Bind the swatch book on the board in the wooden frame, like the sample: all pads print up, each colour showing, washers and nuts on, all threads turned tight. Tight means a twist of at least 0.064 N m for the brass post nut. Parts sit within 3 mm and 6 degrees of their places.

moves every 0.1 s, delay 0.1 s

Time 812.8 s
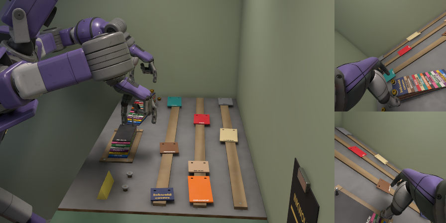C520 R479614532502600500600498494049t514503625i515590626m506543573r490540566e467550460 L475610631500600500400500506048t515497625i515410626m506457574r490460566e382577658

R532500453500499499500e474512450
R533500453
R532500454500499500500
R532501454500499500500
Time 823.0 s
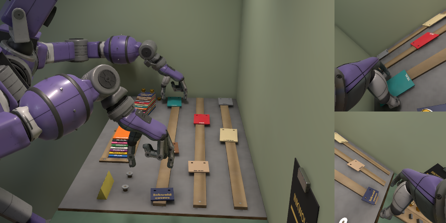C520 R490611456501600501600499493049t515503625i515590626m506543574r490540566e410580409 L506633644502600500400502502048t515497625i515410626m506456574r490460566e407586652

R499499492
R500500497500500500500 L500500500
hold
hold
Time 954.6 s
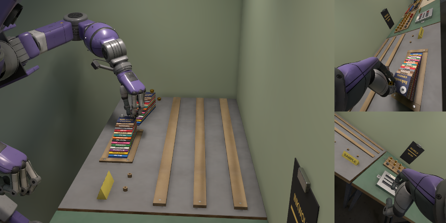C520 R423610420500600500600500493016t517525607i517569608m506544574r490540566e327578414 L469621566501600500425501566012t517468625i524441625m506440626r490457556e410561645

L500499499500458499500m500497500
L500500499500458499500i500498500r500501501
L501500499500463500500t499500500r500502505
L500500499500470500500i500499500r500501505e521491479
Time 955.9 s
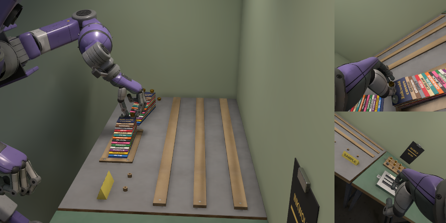C520 R423610420500600500600500493016t517525607i517569608m506544574r490540566e327578414 L469621566502600500400502490017t515469625i524437625m506437626r490460566e421557635

L499500500t500495500i500505500m500501499
Lt500500499i500505500
Lt500496498i500502499m500504498
L500501501500503500500t501489496i499505498m499509497r500500498
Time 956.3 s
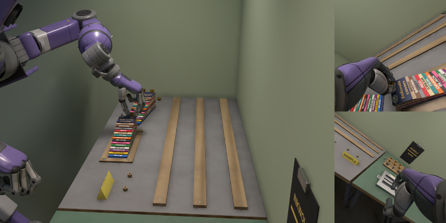C520 R423610420500600500600500493016t517525607i517569608m506544574r490540566e327578414 L469621566502600500400502490009t515465625i524441626m507440626r490460566e421557635

L500500501500505500500t501483495i499506497m499510497r500500497
L500500500500507500500
L500500500500507500500m500507497r500500497
L500500500500507500500r500500497
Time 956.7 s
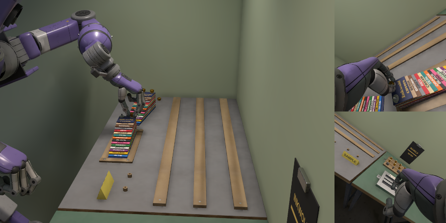C520 R423610420500600500600500493016t517525607i517569608m506544574r490540566e327578414 L469621566501600500400501497006t516464624i524443625m506443625r490460564e420558636

L500500500500507500500i498507498
L500500500500507500500i498507497r500500497
L500500500500507500500
L501500500500507500500
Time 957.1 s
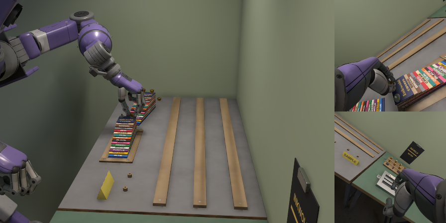C520 R423610420500600500600500493016t517525607i517569608m506544574r490540566e327578414 L469621566501600500400501507006t517463624i524442625m506443625r490460560e418559638

L500500500500507500500t499484494i498509497m500507497r500499497
L500500500500507500500t499481492i498510496m500508496
L500500500500507500500t499480492i498511496m500509496
L500500500500507500500t498480492r500499499
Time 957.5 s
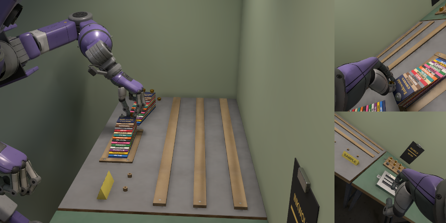C520 R423610420500600500600500493016t517525607i517569608m506544574r490540566e327578414 L469621566502600500401501517006t517463624i524441625m506443625r490459557e416560640

L500500500500507500500
L500500499500507500500r500498499
L500500499499507500500
L500500500499507500500
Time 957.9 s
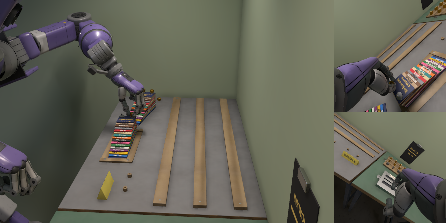C520 R423610420500600500600500493016t517525607i517569608m506544574r490540566e327578414 L469621567502600500404501527005t517463624i524442625m507443625r490458556e414561642

L500500500500507500500e496497502
L500500500500507500500
L500499500500507500500
L500499500500507500500t496480492i497512496
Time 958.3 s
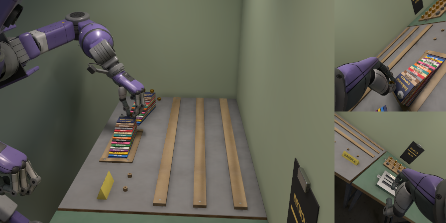C520 R423610420500600500600500493016t517525607i517569608m506544574r490540566e327579414 L469621567502600500407502536005t518463624i524441625m507443625r490456556e412560643

L500500499500507500500
hold
hold
hold
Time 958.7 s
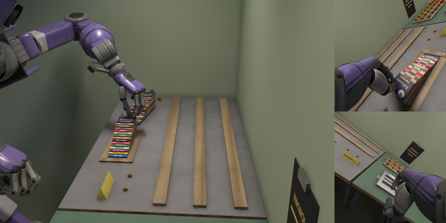C520 R423610420500600500600500493016t517525607i517569608m506544574r490540566e327579414 L469621567501600499410502544005t518463624i524441626m507443625r490456556e411561644

L500500500500503500500t495480492i498512495m499507497
L500499500500505500500
L500500500500506500500
L500500500500506500500
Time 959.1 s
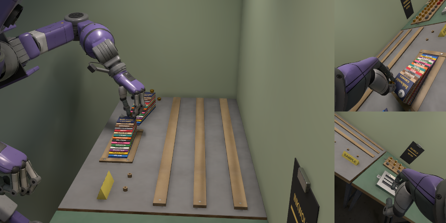C520 R423610420500600500600500493016t517525607i517569608m506544574r490540566e327579414 L469621566501600499412501547005t518463624i524441625m506443625r490456556e411561644

L500499500500506500500t494481492
L500499500500506500500
L500500500500507500500
L500500500500506500500
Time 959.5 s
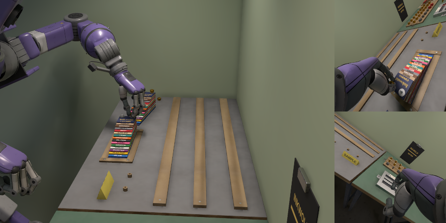C520 R423610420500600500600500493016t517525607i517569608m506544574r490540566e327579414 L469621566501600499416501554005t518463624i524441625m505443625r490456556e410561645

hold
Lt493481492m501507497
L500499500500501500500
hold
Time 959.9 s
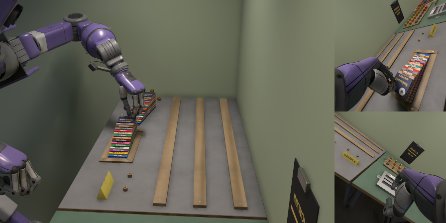C520 R423610420500600500600500493016t517525607i517569608m506544574r490540566e327579414 L469621567501600499419502559005t517463624i524441625m505443625r490456556e410562645

hold
L500500500500503500500
L500500500500505500500t492481492
L500500500500506500500
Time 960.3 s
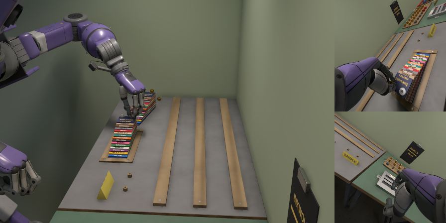C520 R423610420500600500600500493016t517525607i517569608m506544574r490540566e327579414 L469621567501600499420502560005t517463624i524441625m506443625r490456556e410562645

L500500499500506500500
L500499499500507500500t501482493i497514495m500505498
L499500500500507501500t511484495i498510497m499507497
L499500500500506501500t511488496i499507498m499506497
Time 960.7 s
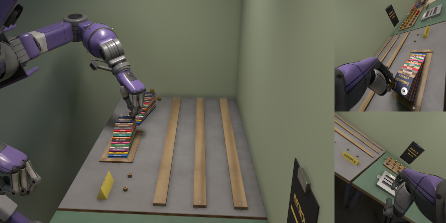C520 R423610420500600500600500493016t517525607i517569608m506544574r490540566e327579414 L469621566501600499426502567000t505457621i523444624m507446624r490456556e409562645

L499501501500505500500t510488496i499505498m499508496
L499502501500503500500t508488495i499504498m499510495
Li499505498
hold
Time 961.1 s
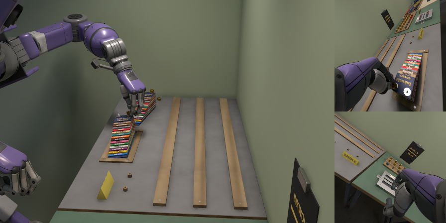C520 R423610420500600500600500493016t517525607i517569608m506544574r490540566e327579414 L469620566501600499431502572000t511453621i523448623m506444625r490456556e409562645

hold
L500501500
L500500498
L501500498
L501500498
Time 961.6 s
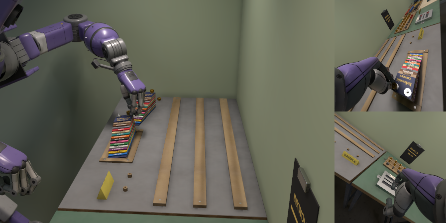C520 R423610420500600500600500493016t517525607i517569608m506544574r490540566e327579414 L469620566501600499431502572000t511453621i523450623m506444625r490456556e410562645

L503501499m499511495e503496497
L504501499t504507504i501495503m500502500r500503510
L504502500t504504504i501498503m500505500
L503502500r500502509
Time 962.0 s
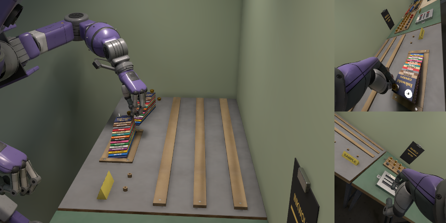C520 R423610420500600500600500493016t517525607i517569608m506544574r490540566e327578414 L470620565501600499431501572000t511453621i523450623m506444626r490457557e411561644

L503502500t504500500i500501500m500504498
L503501499t504489496i499506497m500509495r500500499
L503500499t505481492i498510496m499512494r500500497
Lt505480492i498510496m499513494
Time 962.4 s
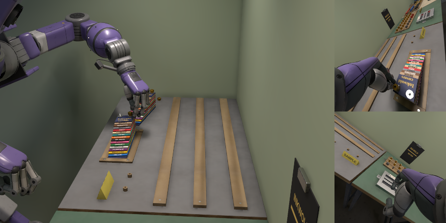C520 R423610420500600500600500493016t517525607i517569608m506544574r490540566e327579414 L472621565501600499431501572000t512456623i523449625m506446626r490459566e412561643

Lt504487495i498506498m499510495r500500497
Lt503498499i499501500m499505498r500500497
L501498501t503501499i500499500m499503498
L502494503t503507500i501495500m499498499r500500501
